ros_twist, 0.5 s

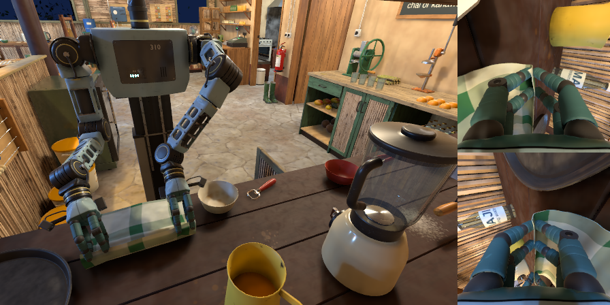R 595 -203 916, 82 24 -51, -53 0 -85, 0, tips 18 -4 132, 19 8 132, -19 7 128, -19 -4 131. L 593 10 916, 85 0 -53, 53 0 85, 0, tips 19 5 131, 19 -8 131, -19 -6 131, -19 7 133. Camera 1038 -49 1400, -80 33 -50, 37 93 2

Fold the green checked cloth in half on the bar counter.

right_twist: {linear: {x: -0.106, y: 0.000, z: -0.024}, angular: {x: -0.01, y: -0.01, z: -0.02}}
right_gripper: {position: 0.000}
right_thumb: {thumb_x: 0.002, thumb_y: -0.024, thumb_z: 0.026}
right_index: {index_x: 0.000, index_y: 0.028, index_z: 0.042}
right_middle: {middle_x: 0.000, middle_y: 0.032, middle_z: 0.037}
right_ring: {ring_x: 0.000, ring_y: -0.028, ring_z: 0.040}
left_twist: {linear: {x: -0.104, y: -0.002, z: -0.024}, angular: {x: 0.00, y: 0.00, z: 0.00}}
left_gripper: {position: 0.001}
left_thumb: {thumb_x: 0.000, thumb_y: 0.000, thumb_z: 0.000}
left_index: {index_x: 0.000, index_y: 0.000, index_z: 0.000}
left_middle: {middle_x: 0.000, middle_y: 0.000, middle_z: 0.000}
left_ring: {ring_x: 0.000, ring_y: 0.000, ring_z: 0.000}
